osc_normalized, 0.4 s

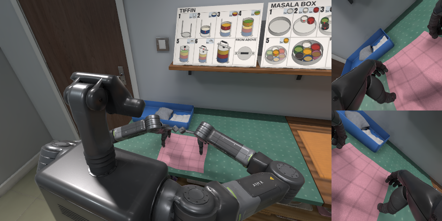R 518 -141 822, 0 0 -100, 100 9 0, 65, tips 15 7 124, 21 87 125, 4 87 126, -13 87 122, -27 90 109. L 501 62 823, 0 0 -100, -100 -9 0, 65, tips 15 -7 124, 21 -87 125, 4 -87 125, -13 -87 122, -27 -89 109. Base. Camera -151 -273 1509, 75 37 -55, 40 -91 -7

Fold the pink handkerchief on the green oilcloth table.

[0.015, 0.001, -0.162, -0.002, -0.015, 0.013, -0.35, 0.000, 0.000, 0.000, 0.000, 0.000, 0.000, 0.000, 0.000, 0.000, 0.000, 0.000, 0.000, 0.000, 0.000, 0.000, -0.003, 0.002, -0.161, -0.003, -0.014, 0.013, -0.35, 0.000, 0.000, 0.000, 0.000, 0.000, 0.000, 0.000, 0.000, 0.000, 0.000, 0.000, 0.000, 0.000, 0.000, 0.000, 0.000, 0.000, 0.000]
